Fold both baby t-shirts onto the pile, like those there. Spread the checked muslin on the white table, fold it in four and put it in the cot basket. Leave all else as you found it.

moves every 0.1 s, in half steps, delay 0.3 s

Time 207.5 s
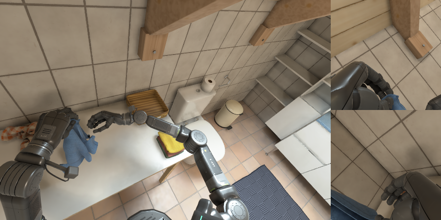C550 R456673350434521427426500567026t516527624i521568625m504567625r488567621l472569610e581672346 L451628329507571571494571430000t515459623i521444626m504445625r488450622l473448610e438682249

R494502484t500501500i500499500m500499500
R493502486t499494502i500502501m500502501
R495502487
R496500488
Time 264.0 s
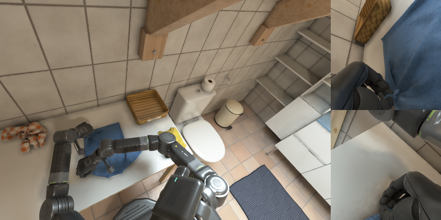C550 R451743319492600495415491448000t516544620i521558623m504559624r487558621l472560609e550695352 L434739376480594529431507428000t515459623i520444625m504446625r488450622l473448610e439710273

R504496500497500503500i500498500r500499500
R503498499r500499500l500499500
Rt500502500m500498500r500498500l501498500
Ri500498500
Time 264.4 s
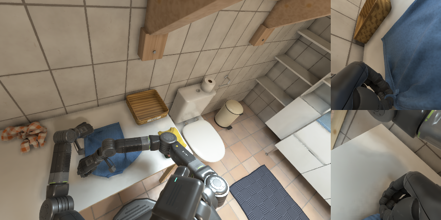C550 R451743320490599494416489448000t516544621i521557624m504558624r487557621l472559609e551696352 L434739376480594528431507428000t515459623i520444625m504446625r488450622l473448610e439710273

Rt500503499i500497499
Rm501498499r500498500l500498500
Rt500503499
hold
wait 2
